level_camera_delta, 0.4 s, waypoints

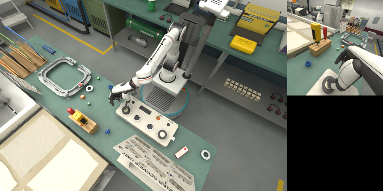R -160 831 395, -14 91 -40, -94 0 33, 46, tips 21 20 177, 21 113 178, 9 61 105, -14 57 94, -31 56 84. Base. Camera 926, 1 87 49, 100 -1 0

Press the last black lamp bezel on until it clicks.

R501525505500500501501t500500500i500500500m500500500r500500500l500500499 B500500500
